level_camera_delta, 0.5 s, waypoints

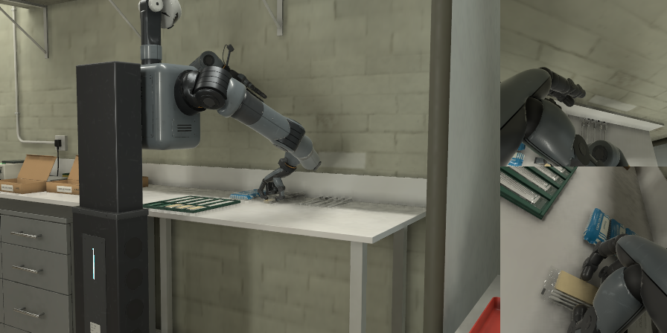R 84 301 2100, -1 100 -3, -74 1 67, 17, tips 17 22 108, 26 69 109, 6 44 68, -13 41 60. L 26 -110 2129, 71 51 -49, -35 -35 -87, 96, tips 17 13 122, 29 -106 123, 6 -107 125, -18 -107 121. Base. Camera 308, 0 8 100, 100 0 0

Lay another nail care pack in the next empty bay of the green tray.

R478476493500500500485t501508498i500493497m500500496r500501497 L500500500 B500500500
